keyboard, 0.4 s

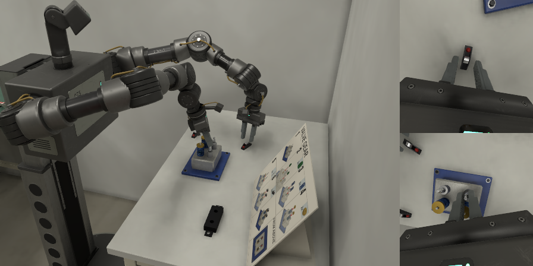R 35 703 1148, 34 94 3, 8 1 -100, 10. L 201 783 1314, -11 98 -13, -75 0 66, 32. Base. Camera 830, 0 50 87, 100 0 0

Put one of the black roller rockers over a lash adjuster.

R> d1 f5 x10 L> f22 e1
